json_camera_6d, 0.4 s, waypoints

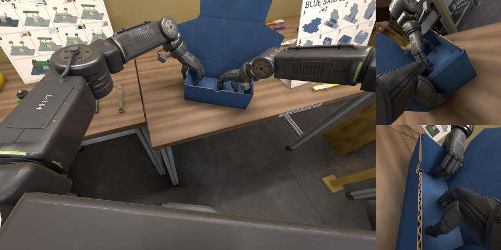R 157 -137 625, 0 54 84, -68 -62 39, 59, tips 12 3 105, 17 74 105, 3 75 105, -10 76 102, -23 76 91. L 15 -184 631, 0 54 84, -98 -17 11, 25, tips 13 -22 103, 17 -58 105, 3 -61 104, -10 -66 102, -23 -62 92. Base. Head 6 57. Camera 466, 0 -54 -84
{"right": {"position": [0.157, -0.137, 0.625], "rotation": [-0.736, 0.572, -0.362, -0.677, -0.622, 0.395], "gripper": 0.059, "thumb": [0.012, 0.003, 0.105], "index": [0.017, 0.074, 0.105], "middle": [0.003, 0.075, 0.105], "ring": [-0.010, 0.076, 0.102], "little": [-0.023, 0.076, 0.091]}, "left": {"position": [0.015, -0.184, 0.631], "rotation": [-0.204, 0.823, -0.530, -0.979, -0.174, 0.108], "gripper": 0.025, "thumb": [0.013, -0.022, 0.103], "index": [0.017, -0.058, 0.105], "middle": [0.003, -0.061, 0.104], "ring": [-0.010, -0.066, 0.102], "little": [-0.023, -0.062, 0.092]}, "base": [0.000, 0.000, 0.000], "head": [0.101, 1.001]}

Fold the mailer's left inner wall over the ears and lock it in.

{"right": {"position": [0.159, -0.130, 0.635], "rotation": [-0.736, 0.570, -0.365, -0.677, -0.617, 0.401], "gripper": 0.059, "thumb": [0.013, 0.004, 0.104], "index": [0.018, 0.075, 0.105], "middle": [0.003, 0.075, 0.105], "ring": [-0.010, 0.076, 0.102], "little": [-0.024, 0.078, 0.091]}, "left": {"position": [0.011, -0.185, 0.634], "rotation": [-0.205, 0.822, -0.531, -0.979, -0.173, 0.110], "gripper": 0.001, "thumb": [0.014, -0.043, 0.098], "index": [0.017, -0.047, 0.102], "middle": [0.004, -0.054, 0.104], "ring": [-0.010, -0.062, 0.102], "little": [-0.023, -0.057, 0.092]}, "base": [0.000, 0.000, 0.000], "head": [0.101, 1.001]}
